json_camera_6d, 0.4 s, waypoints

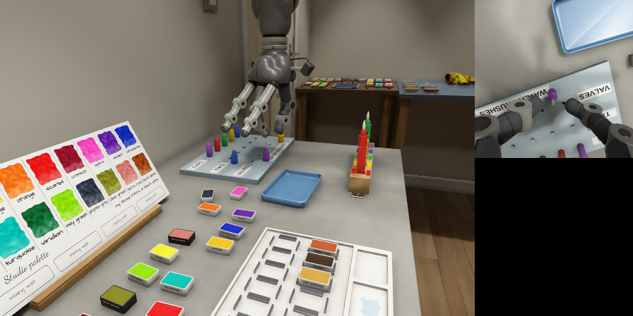R 84 -77 782, 1 96 30, -72 21 -66, 28, tips 0 -27 176, 30 125 157, 0 25 178, -30 124 157. Base. Camera 302, -4 -94 -34
{"arm": {"position": [0.084, -0.077, 0.782], "rotation": [0.693, 0.209, -0.690, -0.721, 0.210, -0.661], "gripper": 0.028, "thumb": [0.000, -0.027, 0.176], "index": [0.030, 0.125, 0.157], "middle": [0.000, 0.025, 0.178], "ring": [-0.030, 0.124, 0.157]}, "base": [0.000, 0.000, 0.000]}

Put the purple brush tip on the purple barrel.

{"arm": {"position": [0.070, -0.073, 0.795], "rotation": [0.721, 0.208, -0.661, -0.693, 0.221, -0.687], "gripper": 0.029, "thumb": [0.000, -0.027, 0.176], "index": [0.030, 0.124, 0.158], "middle": [0.000, 0.025, 0.178], "ring": [-0.030, 0.124, 0.157]}, "base": [0.000, 0.000, 0.000]}
